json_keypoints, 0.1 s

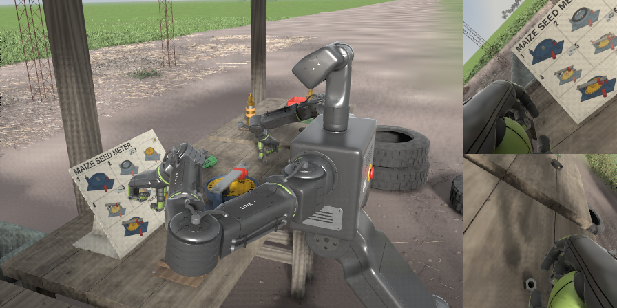R 447 -640 22, 4 -3 -100, -20 -98 2, 16, tips 17 25 107, 17 69 108, 6 43 74, -10 40 66, -22 39 59. L 454 249 202, 26 2 -96, -96 10 -26, 15, tips 17 -26 106, 17 -69 108, 6 -43 74, -10 -40 66, -22 -39 60. Base. Camera -180 1049 714, 40 -85 -35, -91 -42 -2
{"right": {"points": [442.8, -636.3, 142.3, 451.1, -622.7, 22.0, 443.8, -657.7, 22.8], "thumb": [17.0, 25.4, 106.7], "index": [17.3, 68.9, 108.3], "middle": [6.5, 43.4, 74.2], "ring": [-9.7, 40.4, 65.8], "little": [-21.6, 39.4, 59.1]}, "left": {"points": [422.1, 247.1, 317.7, 436.9, 250.8, 197.4, 470.7, 247.4, 206.6], "thumb": [17.5, -25.8, 106.4], "index": [17.1, -68.7, 108.1], "middle": [6.3, -43.4, 74.2], "ring": [-10.0, -40.0, 66.1], "little": [-21.6, -38.6, 59.8]}, "base": [0.0, 0.0, 0.000]}

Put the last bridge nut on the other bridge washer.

{"right": {"points": [440.2, -651.0, 133.7, 444.5, -634.2, 13.6, 436.3, -669.2, 13.8], "thumb": [17.1, 25.2, 106.7], "index": [17.3, 69.0, 108.3], "middle": [6.1, 43.3, 73.8], "ring": [-9.8, 40.4, 65.6], "little": [-21.1, 39.3, 58.7]}, "left": {"points": [422.1, 247.3, 317.6, 436.8, 250.9, 197.2, 470.8, 247.5, 206.5], "thumb": [17.4, -25.7, 106.4], "middle": [6.3, -43.1, 74.0], "ring": [-10.1, -40.7, 65.1], "little": [-21.2, -39.0, 59.4]}, "base": [-0.1, 0.0, 0.000]}
